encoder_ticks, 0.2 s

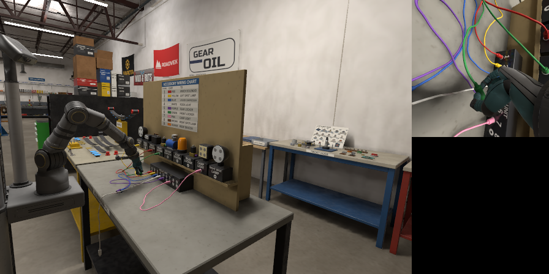R joints 57 28 59 118 -49 27 -22, 484 -40 949, 6 -48 -88, 67 67 -32, 3, tips 16 27 90, 15 49 91, 5 38 53. Torso joints 581. Base. Camera -27 -1240 1383, 64 76 -15, 77 -64 4
2692,2369,2716,3388,1495,2351,1796,3,16,27,90,15,49,91,5,38,53,581,0,0,2048

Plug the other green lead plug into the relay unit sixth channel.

2863,2553,2840,3351,1515,2365,1459,0,17,39,85,18,38,85,5,38,53,581,0,0,2048
